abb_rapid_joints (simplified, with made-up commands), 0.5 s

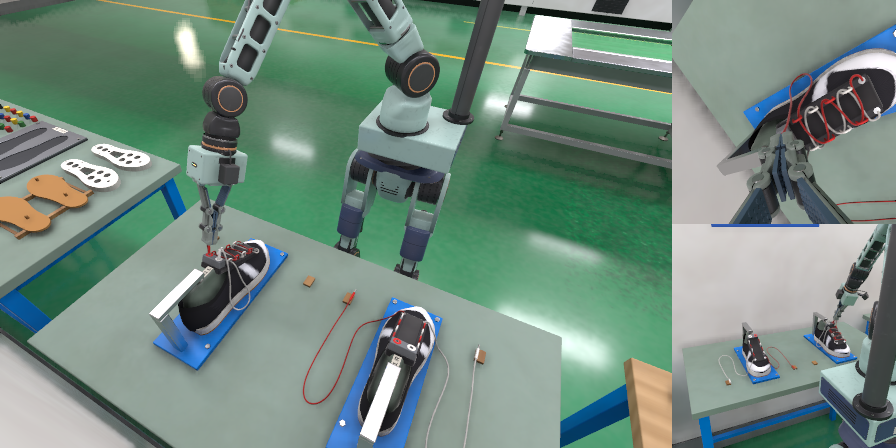R joints 46 35 21 105 3 18 74, 576 -235 184, 46 -1 -89, -85 29 -44, 0. Torso joints 431. Base. Camera 892 206 698, -64 -30 -71, -44 90 2
MoveAbsJ [45.6,34.7,21.4,105.4,2.6,17.8,74.3], v10, fine, tool0;
g_MoveTo 0.0;
Set_torso [431.3];
Set_base [0.0,0.0,0.0];

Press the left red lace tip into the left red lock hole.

MoveAbsJ [45.3,35.6,21.2,105.3,2.6,17.5,74.2], v20, fine, tool0;
Set_torso [429.9];
Set_base [0.1,0.0,0.0];
